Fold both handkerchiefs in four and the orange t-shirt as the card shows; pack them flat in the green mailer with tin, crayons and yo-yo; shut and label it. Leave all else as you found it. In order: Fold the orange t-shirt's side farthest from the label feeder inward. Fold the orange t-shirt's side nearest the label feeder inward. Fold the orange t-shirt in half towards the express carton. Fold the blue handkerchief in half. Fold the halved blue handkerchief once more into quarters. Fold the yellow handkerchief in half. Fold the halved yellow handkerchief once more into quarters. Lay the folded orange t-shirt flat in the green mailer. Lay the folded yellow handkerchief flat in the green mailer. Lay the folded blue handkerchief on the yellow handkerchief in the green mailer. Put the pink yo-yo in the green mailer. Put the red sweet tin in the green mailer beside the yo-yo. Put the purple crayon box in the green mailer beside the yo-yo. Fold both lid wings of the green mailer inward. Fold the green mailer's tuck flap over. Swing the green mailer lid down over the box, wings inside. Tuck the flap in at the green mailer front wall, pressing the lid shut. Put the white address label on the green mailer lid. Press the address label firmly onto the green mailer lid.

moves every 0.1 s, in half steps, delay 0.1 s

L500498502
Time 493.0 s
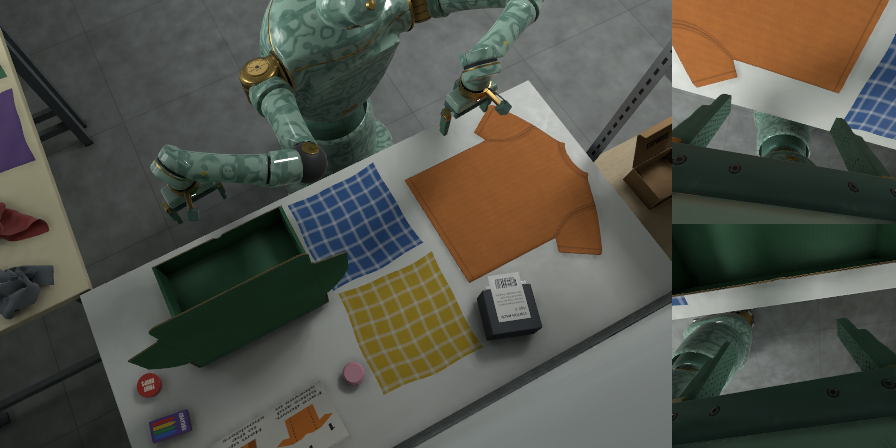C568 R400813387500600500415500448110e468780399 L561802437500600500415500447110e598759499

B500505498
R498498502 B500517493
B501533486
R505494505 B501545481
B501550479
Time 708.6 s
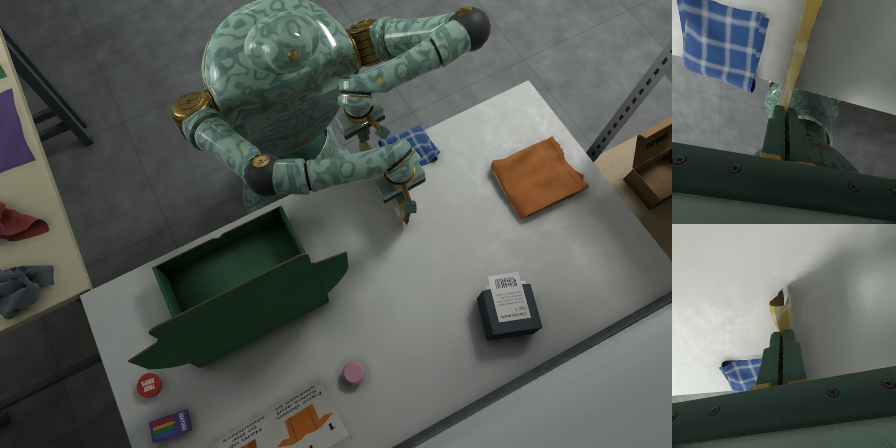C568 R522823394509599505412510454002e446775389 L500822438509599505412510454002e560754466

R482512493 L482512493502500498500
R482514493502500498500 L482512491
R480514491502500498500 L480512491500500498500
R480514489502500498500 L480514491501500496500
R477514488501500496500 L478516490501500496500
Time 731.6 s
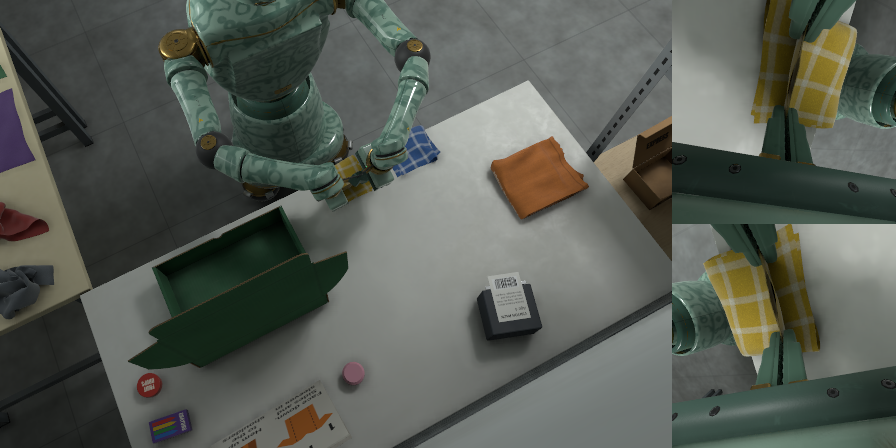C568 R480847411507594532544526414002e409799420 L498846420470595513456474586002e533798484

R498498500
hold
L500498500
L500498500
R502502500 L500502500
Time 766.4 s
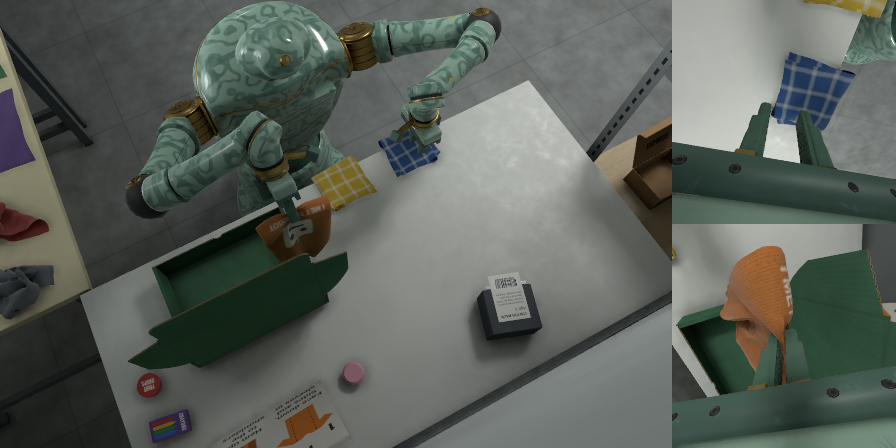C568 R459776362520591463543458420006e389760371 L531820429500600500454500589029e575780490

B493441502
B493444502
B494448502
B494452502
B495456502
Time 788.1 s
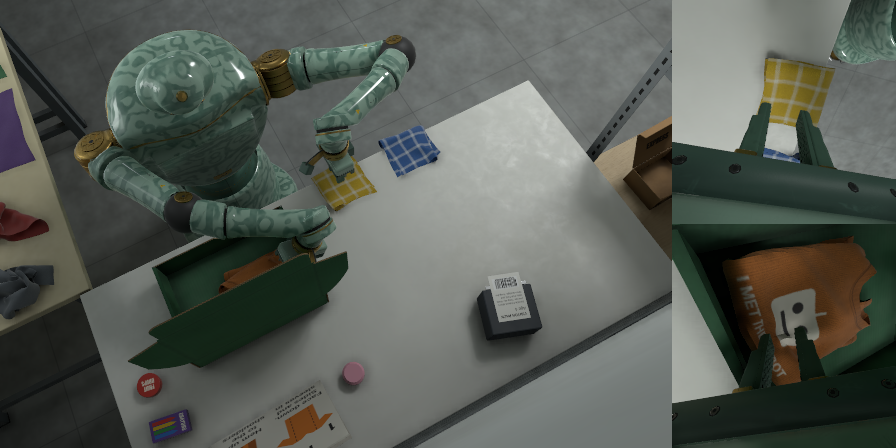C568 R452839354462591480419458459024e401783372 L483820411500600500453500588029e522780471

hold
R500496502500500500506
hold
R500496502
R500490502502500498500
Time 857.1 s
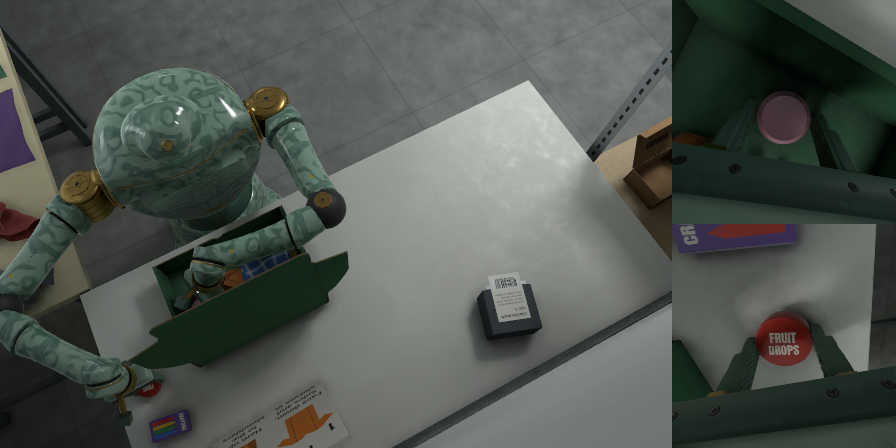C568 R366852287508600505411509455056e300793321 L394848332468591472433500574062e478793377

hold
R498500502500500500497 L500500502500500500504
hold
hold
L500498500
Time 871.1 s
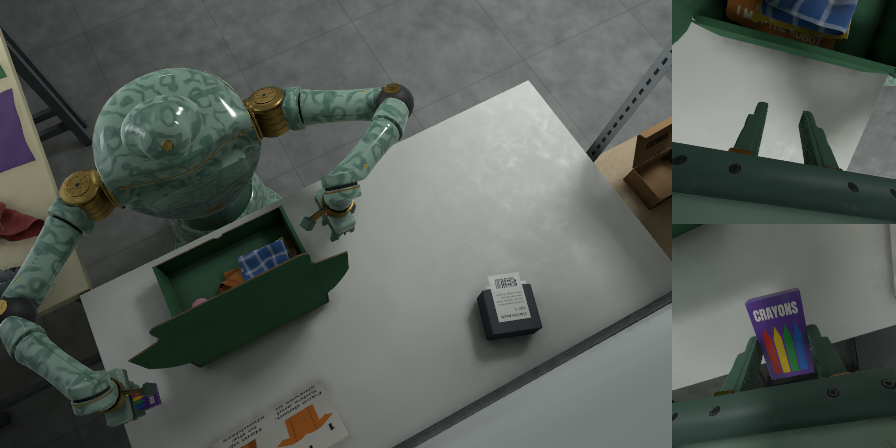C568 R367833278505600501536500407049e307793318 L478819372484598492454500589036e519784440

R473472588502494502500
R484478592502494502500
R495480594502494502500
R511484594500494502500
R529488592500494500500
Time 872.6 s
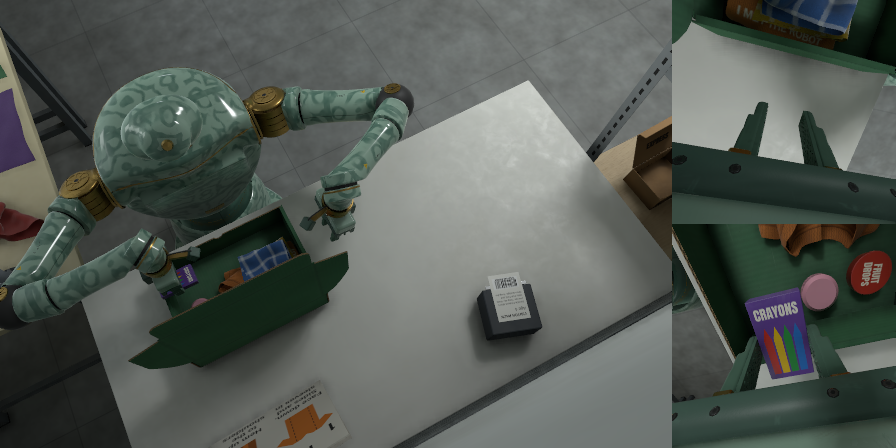C568 R386827346500600500545500411049e321776317 L478819372484598492454500589036e519784439

R513518516
hold
hold
hold
R500514500
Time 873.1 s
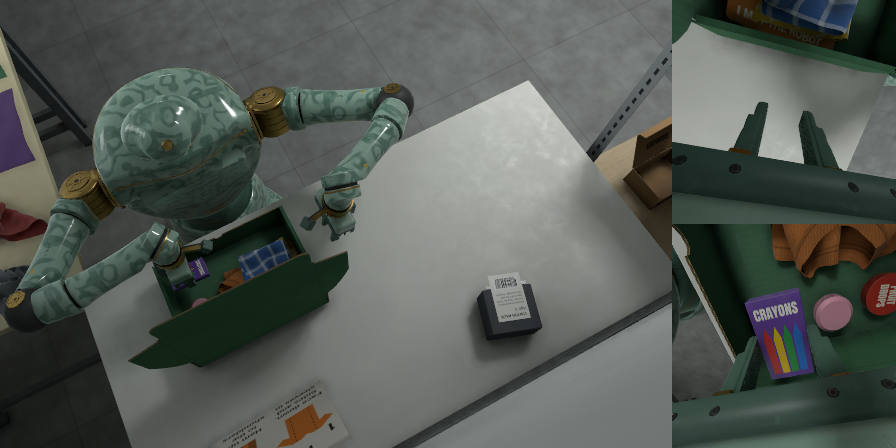C568 R390831351500600500545500411049e327777316 L478819372484598492454500589036e519784439

R500532500
R498544500
R498552500
R498556500
R498554500
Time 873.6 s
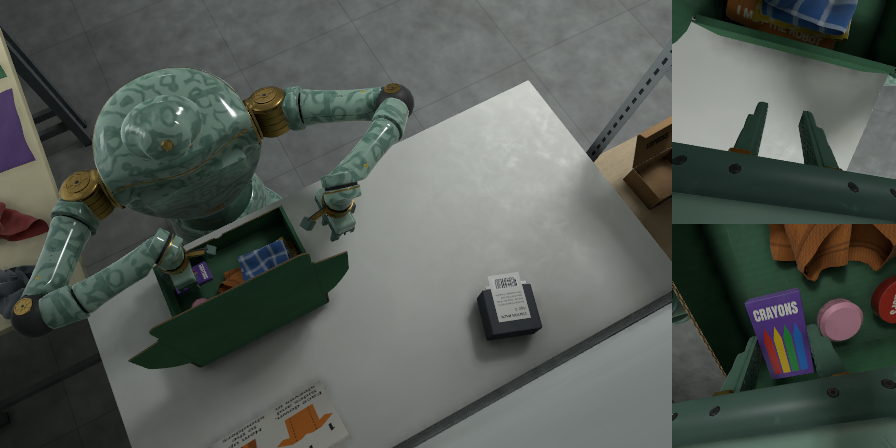C568 R390840350500600500545501411049e328784314 L478819372484598492454500589036e519784439

R500542500
R500528502
R498514502
hold
hold
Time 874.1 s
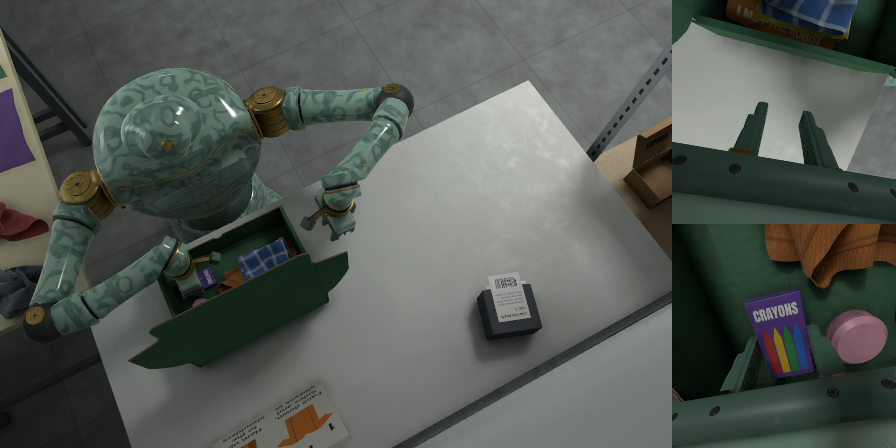C568 R390850351500600500545500411049e328791313 L478819372484598492454500589036e519784440

hold
R498500500498498500505
R498498500498498500509
R500498500500500500500
R500494502
R498478502
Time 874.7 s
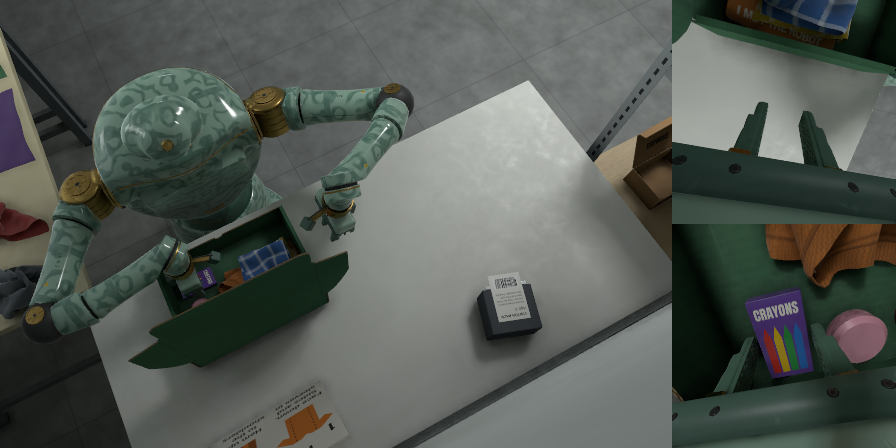C568 R390850350500600500546500411058e329791313 L478819372484598492454500589036e519784439

R498454500
R497424494
R494404489500500500497
R482404479
R469418465500500500497
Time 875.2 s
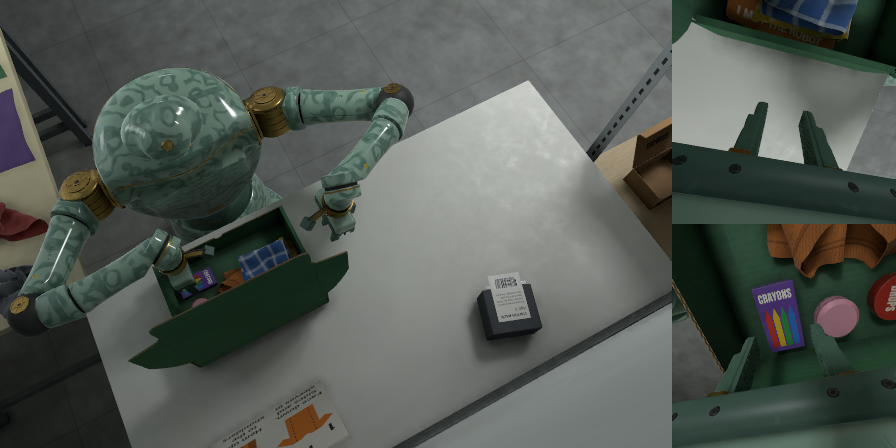C568 R389835349500600500546500411055e325780316 L478819372484598492454500589036e519784439

R458438451501500496500
R452458438505500493497
R446474429506500491500
R445482423506500491497
R446490416504500489500
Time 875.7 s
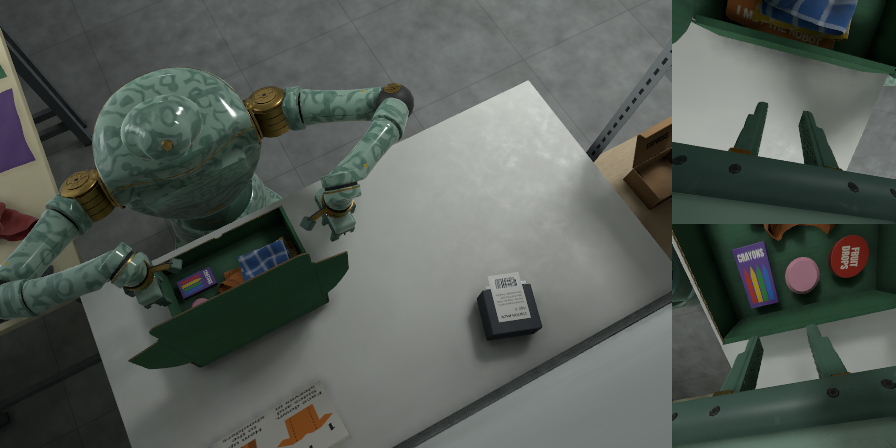C568 R378820335506600503546500411049e305778322 L478819372484598492454500589036e519784440

R448496416504500489497
R459502434504500491500
R474502456503500495497
R488500478
R497500492498502500497
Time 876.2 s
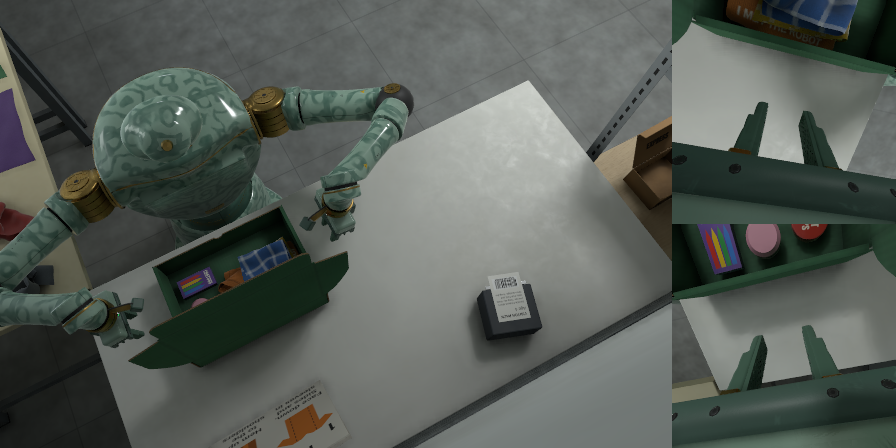C568 R367819316515598508546500411040e292786327 L478819372484598492454500589036e519784440

hold
R498500502500500500500
hold
B499500500
B490500500
B476500500
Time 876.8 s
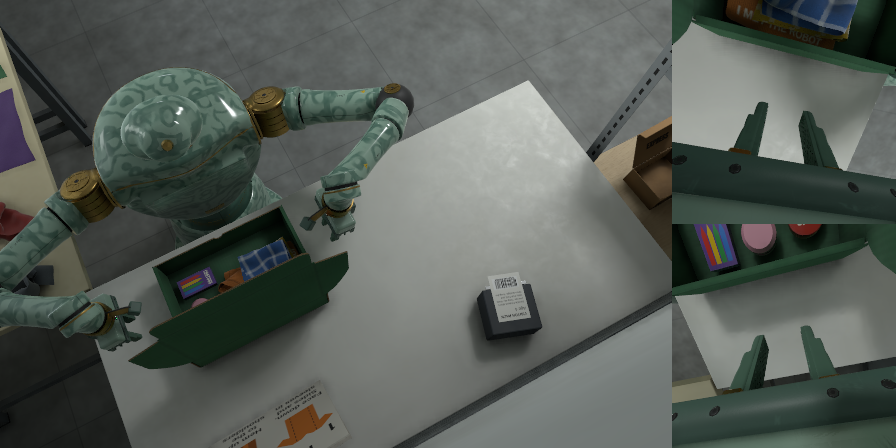C568 R366819315515598508546500411037e291786327 L478819372484598492454500589036e519784440

B466500500
B465500500
R500500500 B475500500
B490500500
hold
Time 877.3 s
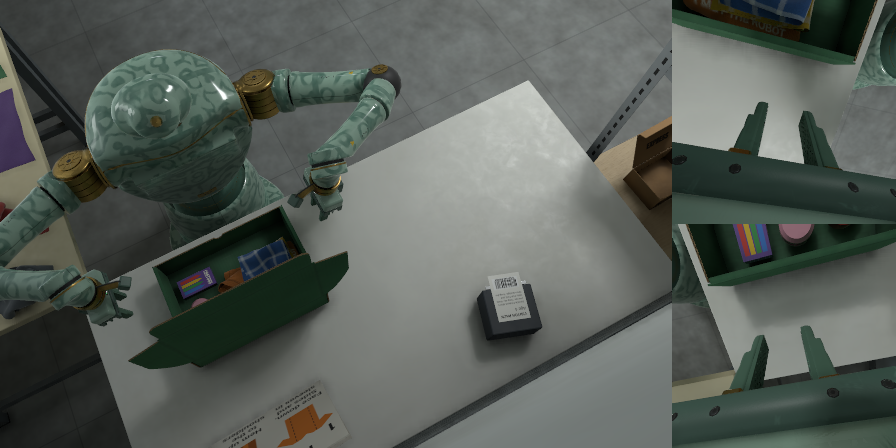C568 R359818329515599508546500411037e284786341 L471818386484598492454500589036e512784453

hold
hold
hold
hold
hold
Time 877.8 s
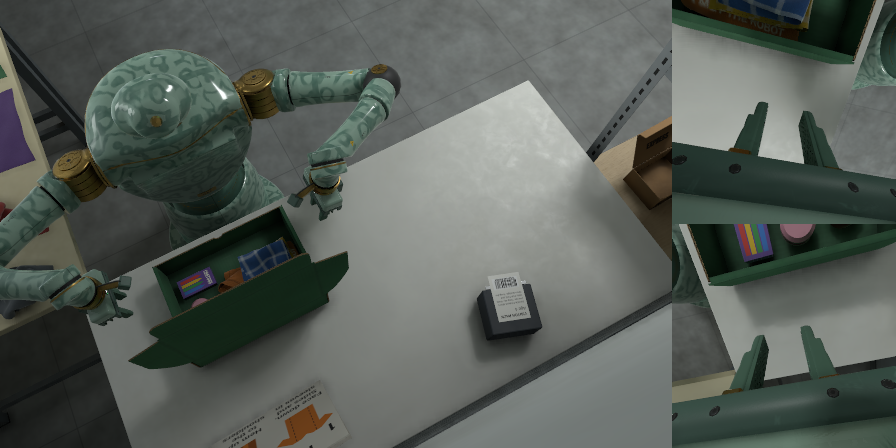C568 R359819329515599508546500411037e284786341 L471819386484598492454500589036e512784453

R498494502 L498494502
R498486502e500490502 L498486502e498490502
R498476502e501482504 L498476502e494480503
R498466502e501472508 L498468502e493472505
R499460504498500498500e500462510 L499460504498500498500e491464508
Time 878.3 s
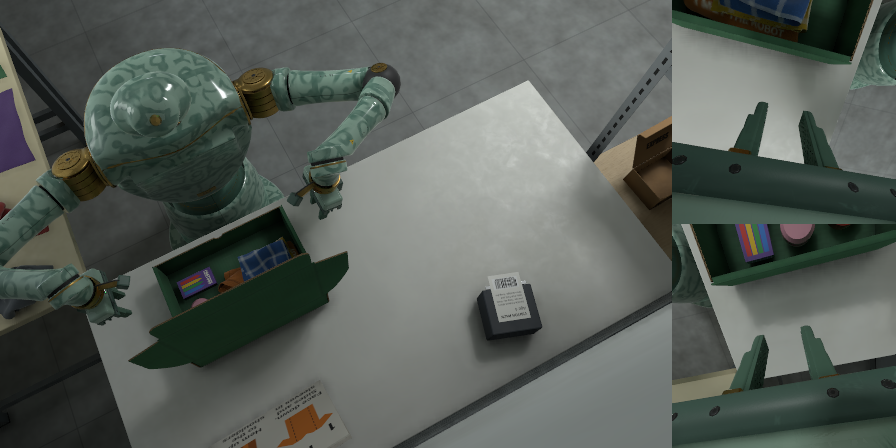C568 R359816329515598508546500411037e285784341 L471816386484598492454500589036e512782453

R500454502e500454510 L501454504e489458508
R500446502e504452509 L500446502e489452504
R498442502e504450509 L500442500e489450504
R498450502e504452509 L498450502e489454504
R500458500e504456509 L498458502e491456506
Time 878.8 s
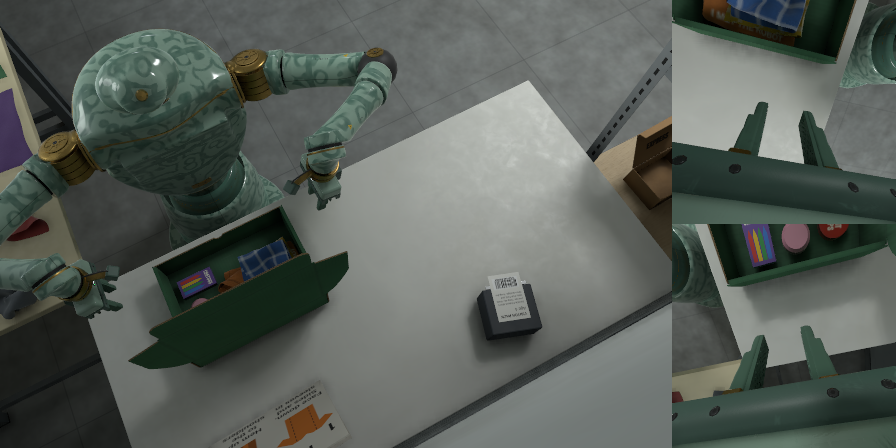C568 R359802329516598507546499411037e285772344 L471802386485598491454501589036e509769455

R500458500e502456510 L500458500e491456506
R498460502e502458510 L500460500e491460504
R500458502e502458510 L500460502e491460506
R500452500e504454509 L500454502e491454506
R500452500e504452509 L500452500e491452504
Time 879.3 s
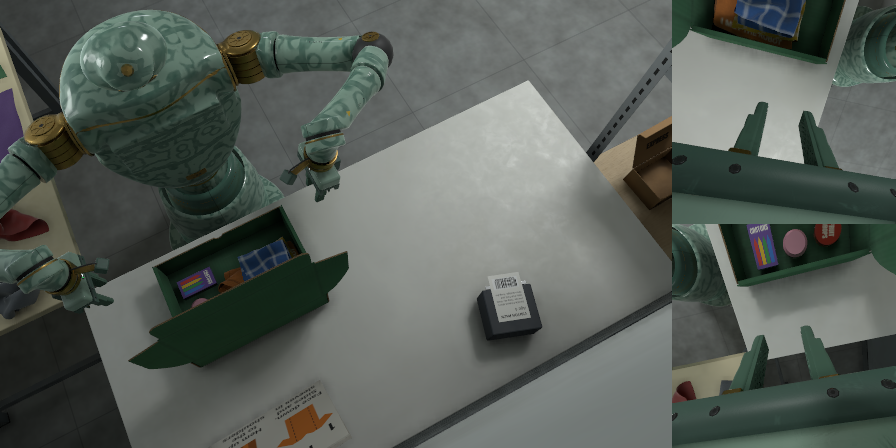C568 R359791329516598507546499411037e286760347 L471791386485598491454501589036e506758456

R500458500e502456510 L500458500e491456504
R500460502e501458508 L500458500e491458504
R500464502e501462508 L500462500e492464503
R498468500e503468506 L500468502e494468503
R498468500e503468506 L500468500e494468503
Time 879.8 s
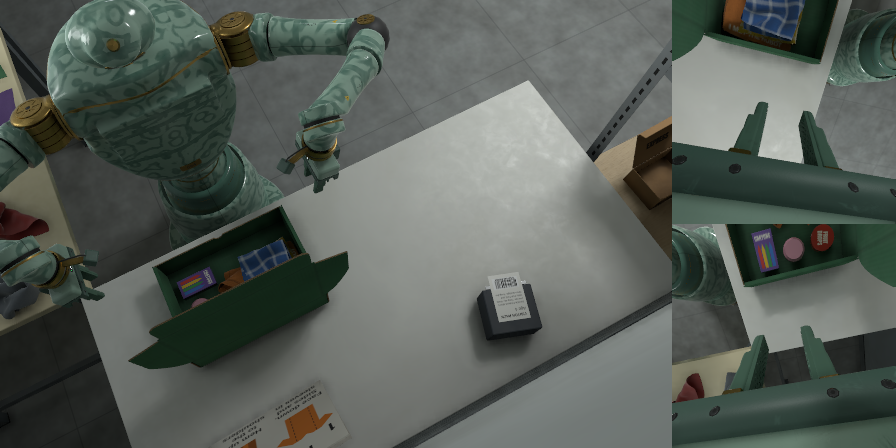C568 R359779329516598507546499411037e286748349 L471779386485598491454501589036e504746457

R500466500e503466506 L498466500e494466501
R500464502e503462506 L498464502e492464501
R500466500e503464506 L500468502e494466503
R500464500e503464506 L500466500e494464501
R500460500e503458506 L500458500e492458501
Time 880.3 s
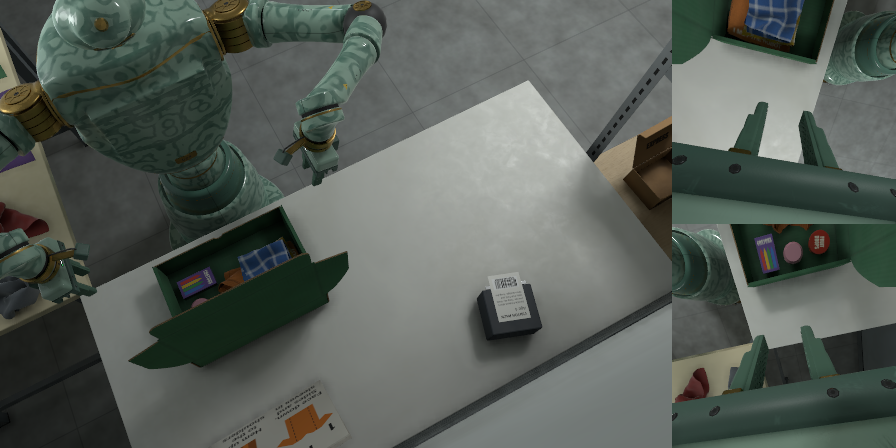C568 R359770329516598507546499411037e287738351 L471770386485598491454501589036e502736458

R498456500500500502500e503454508 L500454500500500500500e492456501
R498458500e505456505 L500458500e492458501
R500462500e503460506 L500464500e494460501
R502470500e501464506 L502470500e496464503
R500476502e501472504 L500476500500500500500e496472501
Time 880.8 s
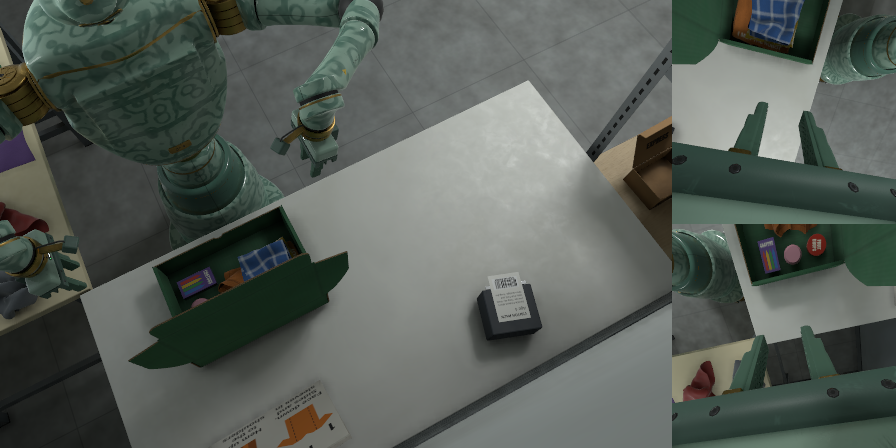C568 R359759329515599508546500411037e288727352 L471759386484598492454500589036e500725458

R500486500e500486500 L498486500e496482499
R500496500e500492500 L500496500e498494498
Re500498500 Le500502500
hold
L498496502500500500500
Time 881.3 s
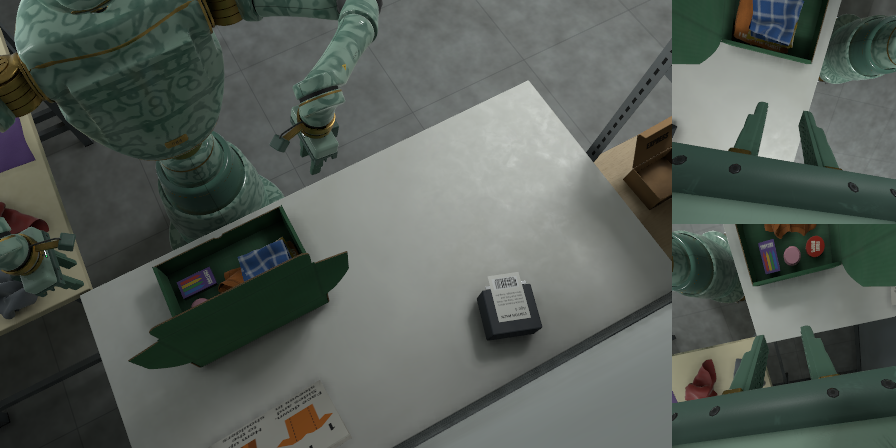C568 R359757329515599508546500411037e288723353 L471757386484598492454500589036e499721458

hold
hold
B504500500
B510500500
R502500498502500500500 B515499500
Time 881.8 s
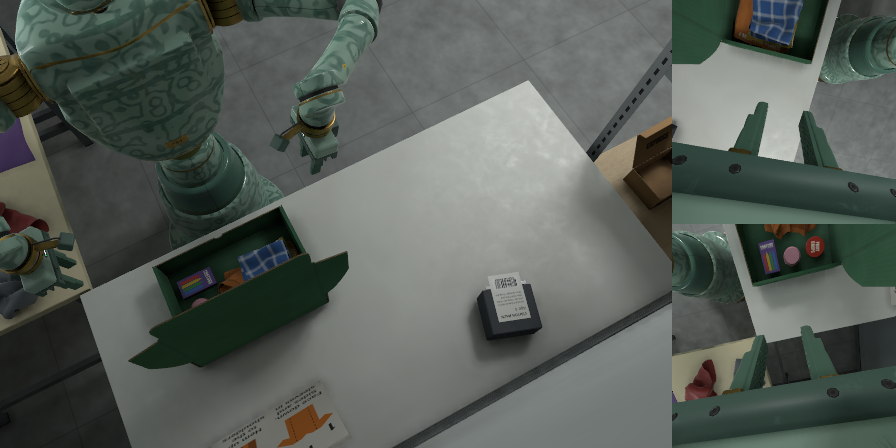C568 R359756328515599507546500411037e289723352 L471756386484598492454500589036e500721458

B518499500
B521499500
B521500499
B520500499
B517500500
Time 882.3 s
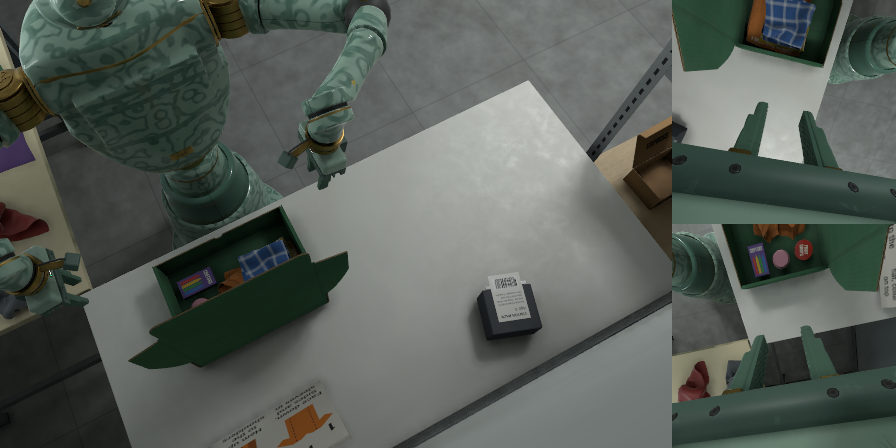C568 R364756319515598508546500411037e293723343 L476756376484598492455500589036e504721449

B512499500
B506499500
hold
hold
hold
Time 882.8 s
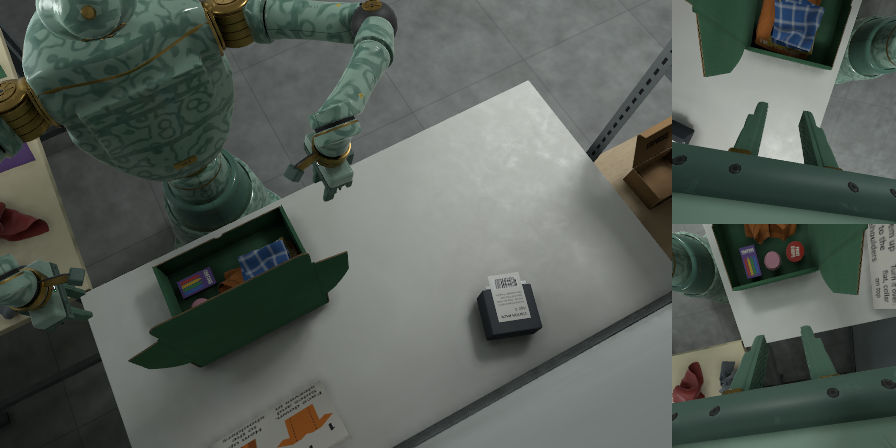C568 R366756314515598508546500411037e295723338 L478756371484598492455500589036e506721443

hold
hold
hold
hold
hold
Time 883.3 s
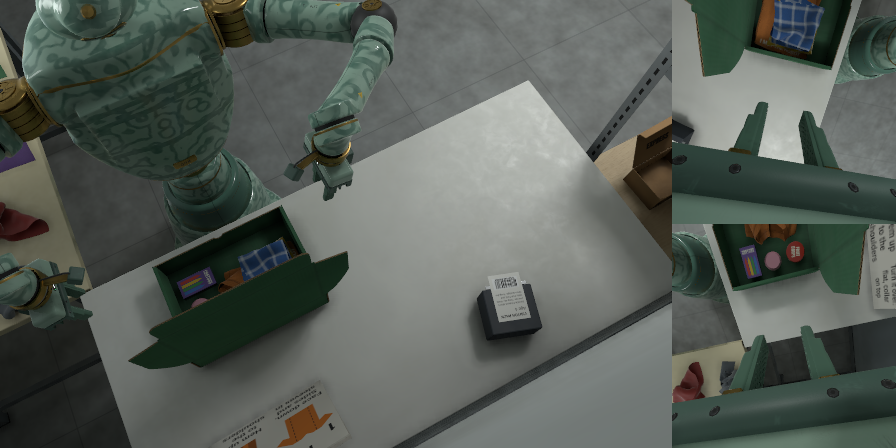C568 R366756314515598508546500411037e295723338 L478756371484598492455500589036e506721444

hold
R513506492 L503504483
R529512480500500500497 L506508464
R543520466 L513514447
R549524456 L517518436500500500497
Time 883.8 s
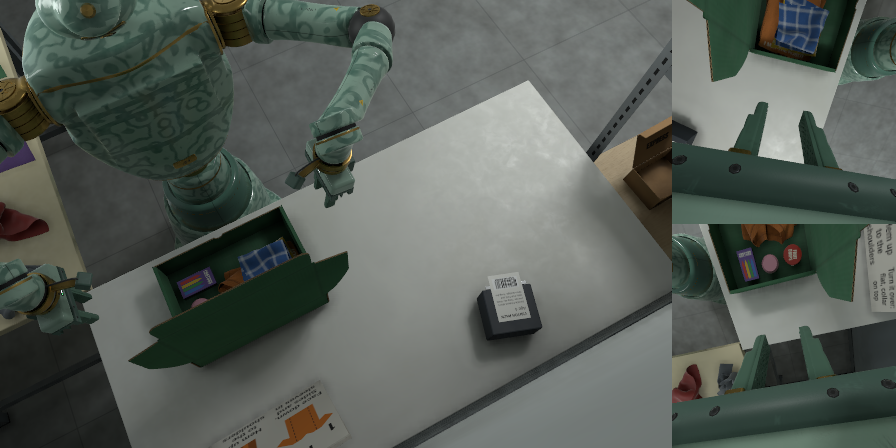C568 R370758311515598509546501411034e298723337 L479758366484598492455500589036e505722440

R546528453500500498500 L521522435498500500500
R539528448501500496497 L523524439496500503500
R533528445506500487500 L528526440492500512500
R529528446508500478500 L528528444487500519500
R522524455506500479500 L523524457489500518500
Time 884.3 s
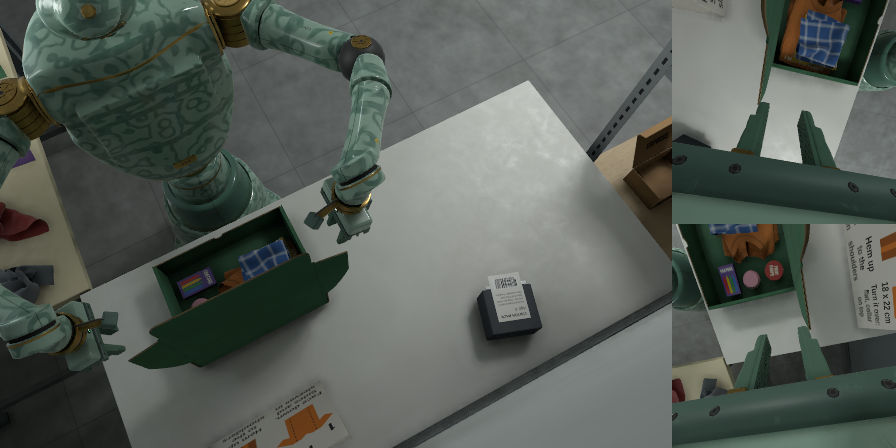C568 R381766297521597513546501411031e313728333 L485764349477597490455499589033e500726426

R515516469505502485500 L515516471492498514497
R508508486 L508508486
L504502497496500501500
hold
hold
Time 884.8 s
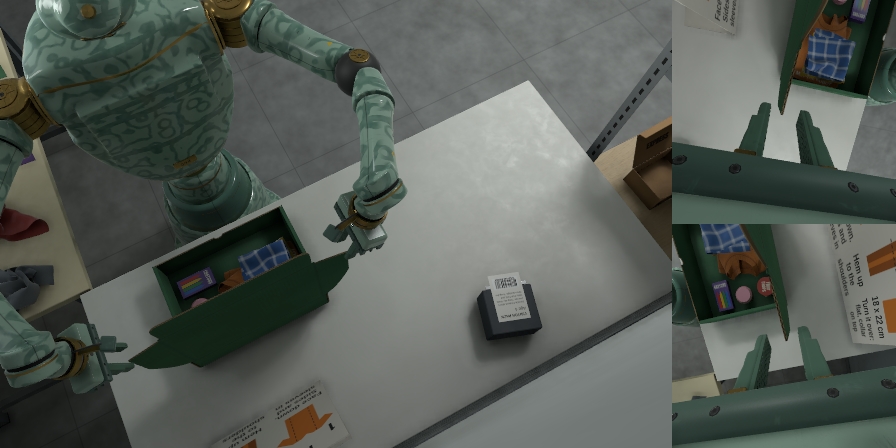C568 R384770291530594516545500411031e318733332 L488768343469594485455500589030e498731422

hold
hold
R502508502500500498497 L496508501500500500497
R505518503500498498496 L494518499
R509526504500500500497 L491526498
R511528506 L489528496500500500497
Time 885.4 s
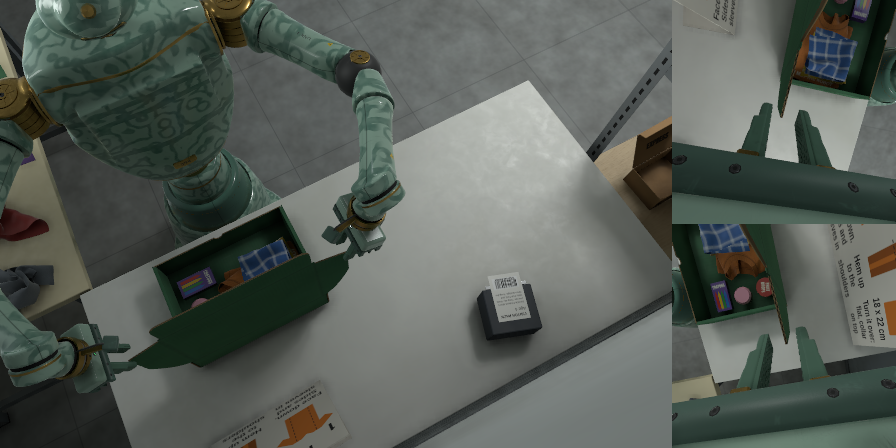C568 R385772291531594516546500411025e317734332 L487771343469594484455500589027e498732423

R511534506500500500497 L489532496
R511534506 L489530496500500500497
R511528504500500500497 L491526498
R507518503 L494518499
R503508504 L496508501
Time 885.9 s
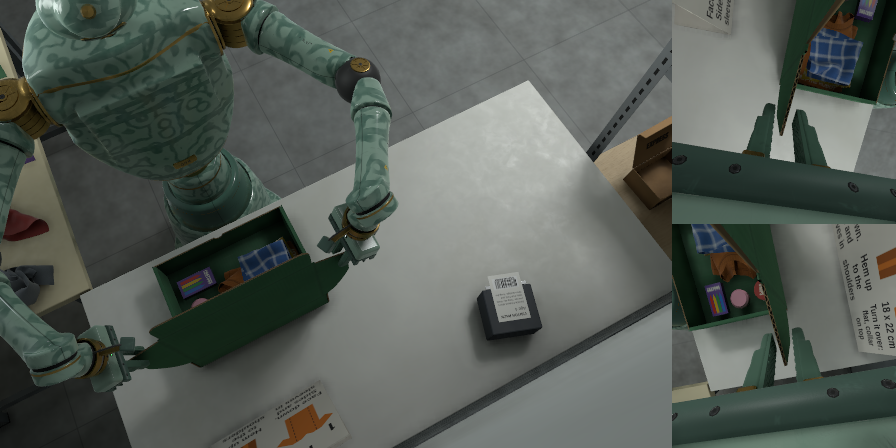C568 R388781293530594516545500411019e318739332 L485779341469594485455500589021e498737422

hold
hold
L500498502500500500497
R500498500500500500497
L498500502500500500497
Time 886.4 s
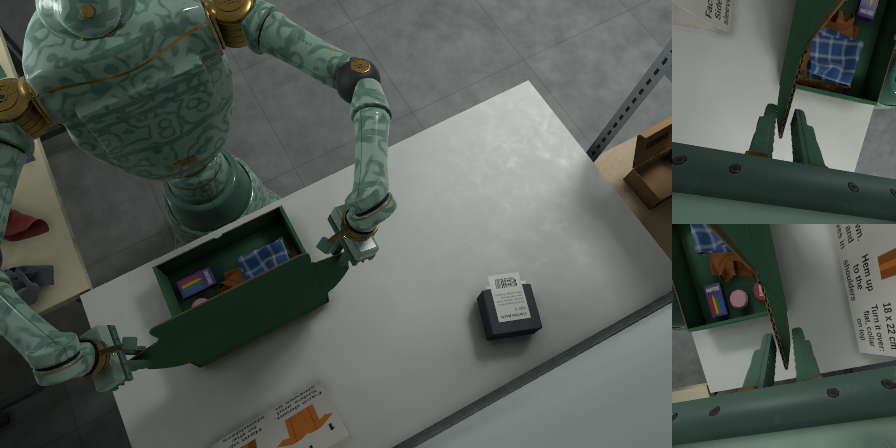C568 R388782293530594516545500411019e318739332 L485779341469594485455500589018e498737422

R498498500500500500497
L500498500500500500497
R500500502500500500497 L500498500
R500500502 L498498500500500500497
R500498502500500500497
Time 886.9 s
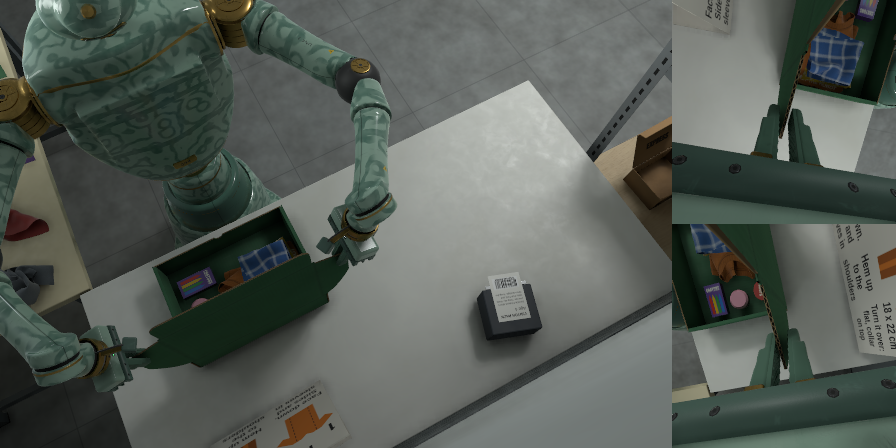C568 R388782293530594516545500411010e319739332 L484779341469594485455500589007e498737422

R498498500 L500498502500500500497
R498498500498500500497
hold
hold
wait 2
R500500500498500500507
